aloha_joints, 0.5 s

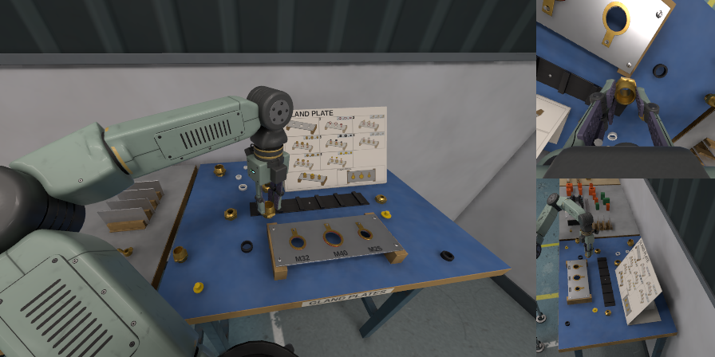R joints -60 118 66 117 55 97 -95, 589 -56 990, 1 1 -100, -50 87 0, 30. Torso joints 577. Base. Camera 243 -11 1323, 81 -11 -58, -13 -99 0
[-1.039, 2.055, 1.155, 2.037, 0.961, 1.685, -1.662, 0.25, 0.577, 0.000, 0.000, 0.000]

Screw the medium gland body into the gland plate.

[-0.928, 2.044, 1.048, 2.219, 0.881, 1.647, -2.702, 0.17, 0.578, 0.000, 0.000, 0.000]
